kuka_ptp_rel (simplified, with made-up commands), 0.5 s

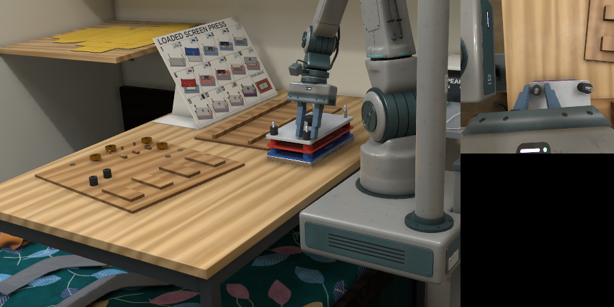R joints 38 8 6 137 22 48 -141, 330 -92 923, -1 35 -94, 100 4 0, 29. Torso joints 480. Base. Camera -539 1342 1461, 58 -75 -33, -80 -59 -7

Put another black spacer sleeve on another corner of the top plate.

PTP_REL {A1 -1.30, A2 -5.39, A3 0.49, A4 -3.26, A5 -1.76, A6 7.51, A7 5.26}
